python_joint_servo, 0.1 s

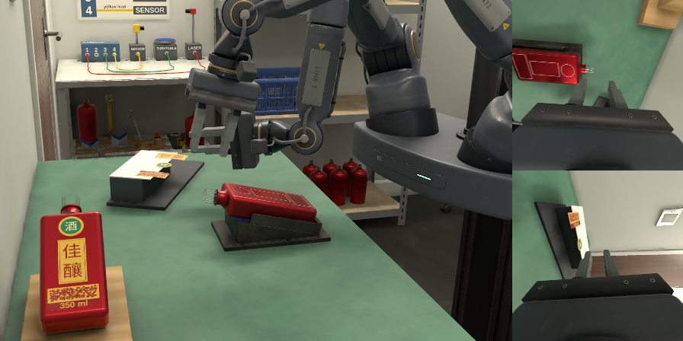R joints -35 68 -22 111 -114 77 81, 549 -203 935, 77 -63 -12, 9 -8 99, 22. L joints -35 56 -22 64 -3 55 97, 618 1 988, 23 -5 -97, 94 -25 24, 40. Torso joints 539. Base. Camera 1059 929 1291, -47 -82 -32, -87 49 2
right.servo_j([-0.613, 1.195, -0.390, 1.941, -1.991, 1.336, 1.422])
right.gripper.move(0.022)
left.servo_j([-0.603, 0.985, -0.390, 1.125, -0.046, 0.957, 1.695])
left.gripper.move(0.040)
torso.move(0.539)
base.move(0.000, 0.000, 0.000)

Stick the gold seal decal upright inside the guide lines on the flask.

right.servo_j([-0.578, 1.265, -0.391, 1.897, -2.006, 1.340, 1.457])
left.servo_j([-0.602, 0.985, -0.390, 1.124, -0.046, 0.957, 1.695])
